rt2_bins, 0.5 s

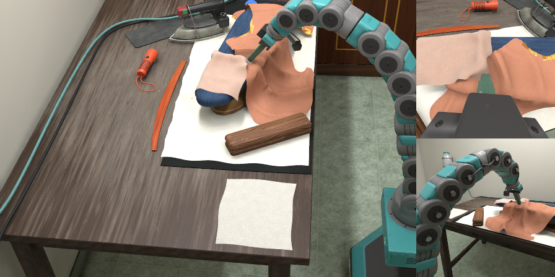R 614 -241 907, 56 -18 -81, -30 -95 0, 0. Camera 426 1395 2047, 16 -72 -67, -99 -15 -7

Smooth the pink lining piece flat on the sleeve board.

0 122 127 128 128 128 128 255
